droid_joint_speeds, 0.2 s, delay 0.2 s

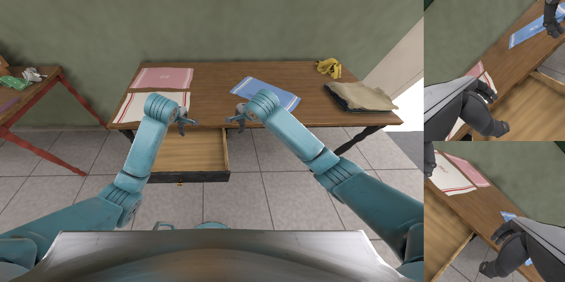R joints 45 22 -46 105 17 -90 47, 525 -117 949, 0 0 -100, 100 1 0, 51, tips 15 14 124, 21 80 125, 4 80 125. L joints 30 4 -25 108 -2 -95 25, 513 117 948, 0 0 -100, -100 0 0, 52, tips 15 -13 125, 21 -80 125, 4 -81 125. Torso joints 356. Base. Head 0 55. Camera 124 0 1401, 57 0 -82, 0 -100 0

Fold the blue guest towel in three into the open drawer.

[-0.01, 0.02, 0.01, 0.00, 0.02, 0.02, -0.01, 0.46, 0.000, 0.000, 0.000, 0.000, 0.000, 0.000, 0.000, 0.000, 0.000, 0.01, -0.02, -0.02, -0.02, -0.02, 0.00, 0.01, 0.45, 0.000, 0.000, 0.000, 0.000, 0.000, 0.000, 0.000, 0.000, 0.000, 0.000, 0.015, -0.073, 0.03, 0.00, 0.00]
